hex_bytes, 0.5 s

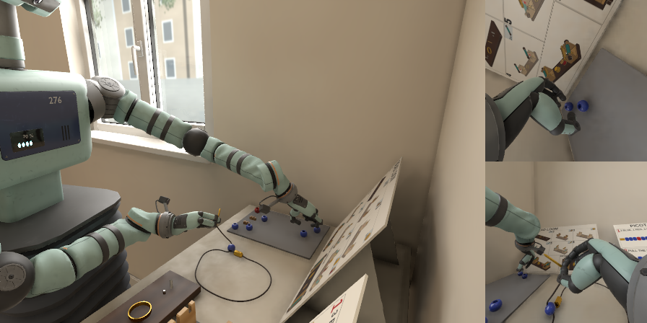R -64 346 631, 82 41 40, 57 -54 -62, 0, tips 14 34 90, 16 44 92, 5 38 53. L 188 402 722, 17 90 39, -92 0 39, 16, tips 14 -19 91, 14 -60 92, 5 -37 62. Base. Camera 1242, 0 27 96, 100 0 0

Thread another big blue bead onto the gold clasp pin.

8027FF7FC800800800FFF80080080080080080080080080086B80A8DA800800800D6E8007D97F38008277F4800800800800800800
